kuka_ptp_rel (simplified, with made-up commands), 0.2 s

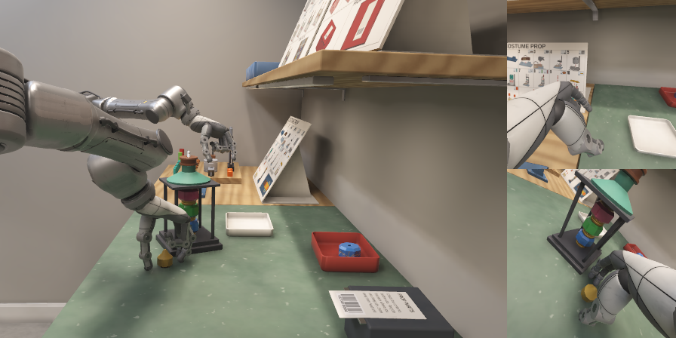R joints 102 88 -101 127 -106 45 -130, 509 -242 18, 1 0 -100, 94 34 1, 59, tips 12 11 134, 25 90 136, 7 82 135, -11 43 71. L joints 88 65 -73 103 75 -50 84, 755 150 162, 7 -53 -84, -99 -12 0, 40, tips 12 -12 134, 16 -89 135, 7 -47 80, -11 -43 71. Torso joints 520. Base. Camera 352 -1077 360, 38 91 -18, 93 -38 3

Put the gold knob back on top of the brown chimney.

R: GRIP(51.3)
R: SET_thumb({thumb_x 0.4, thumb_y 3.5, thumb_z 0.0})
R: SET_index({index_x 0.0, index_y -3.1, index_z 0.0})
R: SET_middle({middle_x 0.0, middle_y -3.1, middle_z 0.0})
L: GRIP(39.9)
